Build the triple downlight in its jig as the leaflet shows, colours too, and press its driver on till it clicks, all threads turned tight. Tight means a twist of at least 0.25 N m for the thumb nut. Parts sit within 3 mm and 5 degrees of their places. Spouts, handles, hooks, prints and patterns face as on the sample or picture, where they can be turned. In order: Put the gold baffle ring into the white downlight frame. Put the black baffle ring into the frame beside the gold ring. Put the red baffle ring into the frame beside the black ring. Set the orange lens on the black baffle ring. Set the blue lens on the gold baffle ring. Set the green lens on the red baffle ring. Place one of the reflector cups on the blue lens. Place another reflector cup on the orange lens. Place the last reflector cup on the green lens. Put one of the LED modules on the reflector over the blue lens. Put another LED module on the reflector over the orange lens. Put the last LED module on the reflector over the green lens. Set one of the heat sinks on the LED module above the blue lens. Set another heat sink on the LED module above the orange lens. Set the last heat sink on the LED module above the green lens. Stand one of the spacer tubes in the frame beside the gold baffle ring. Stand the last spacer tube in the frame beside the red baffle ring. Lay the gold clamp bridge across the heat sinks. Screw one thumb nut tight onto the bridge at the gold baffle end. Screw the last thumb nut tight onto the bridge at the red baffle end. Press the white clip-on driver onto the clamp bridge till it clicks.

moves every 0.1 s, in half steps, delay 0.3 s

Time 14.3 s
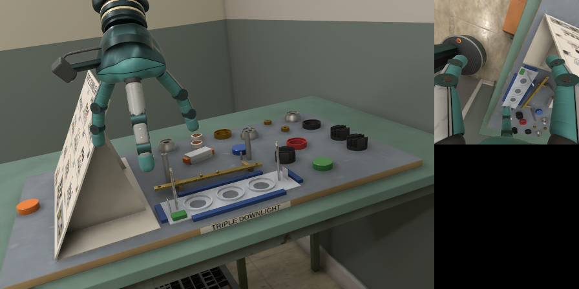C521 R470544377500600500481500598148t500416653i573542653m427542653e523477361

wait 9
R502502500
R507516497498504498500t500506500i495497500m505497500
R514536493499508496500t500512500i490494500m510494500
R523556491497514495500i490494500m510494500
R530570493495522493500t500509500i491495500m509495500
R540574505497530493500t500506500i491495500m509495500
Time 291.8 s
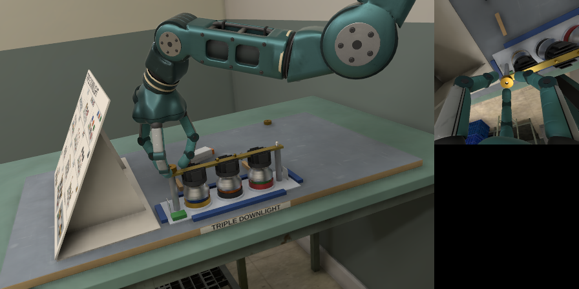C521 R470569411500600500583500445033t500475652i522512652m479512652e546517377

R500500500500510500500
R500500500500522500500t500504500i497498500m504498500
R500500498500544500500i497498500
R500500498500566500500m499500500
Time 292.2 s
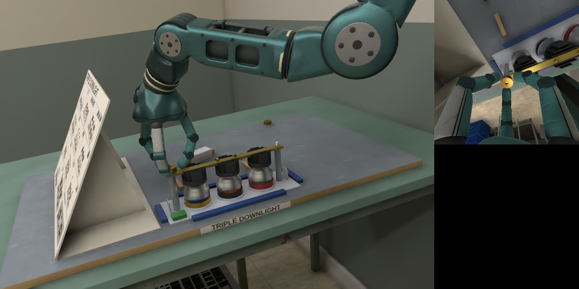C521 R470569411500600500581500442025t500480652i519511652m482511652e546517377

R500500498500586500500t500502499i498499499m503498498
R500498500500602500500t500506497i495497497m506496496
R498500500500608500500m507496497
R498500500500610500500
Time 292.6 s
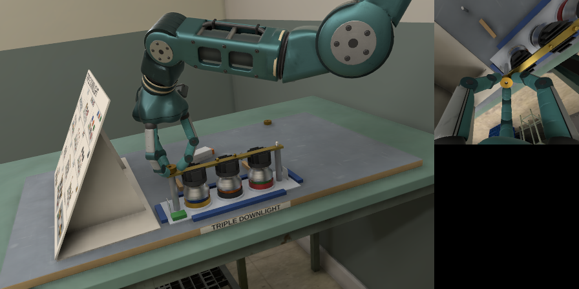C521 R470569411499600500549500413022t500481653i517510652m483510652e542515376

R498498500500610500500
R498498500500610500500
R498498500498610500500
R498498501498610500500
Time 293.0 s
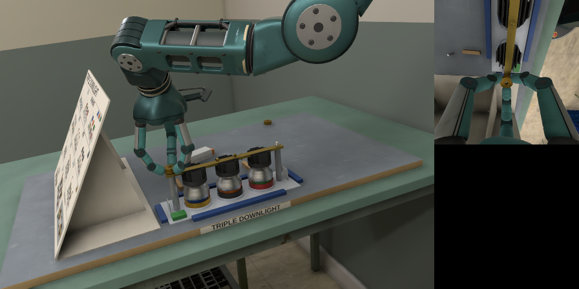C521 R470569411499600500473500404020t500482652i516509651m484509652e530508377

R498498501498608501500
R500498502497608503500
R500498502499610506500
R500498502499610506500
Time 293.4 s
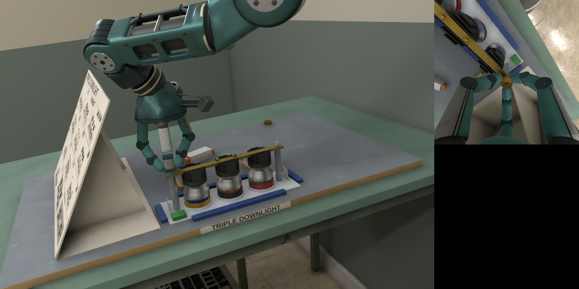C521 R470569411499600500413499451020t500482652i516509651m484509652e516494384

R500498500499610506500
R500498500499608504500
R500498502500596502500
R500498502498582500500
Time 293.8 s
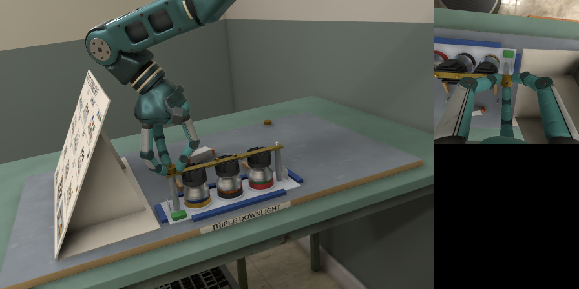C521 R470569411496600502404496527020t500482652i516509651m484509652e512485392

R500498500498560500500
R500500500498540500500
R500500500498520500500
R500500500498508500500
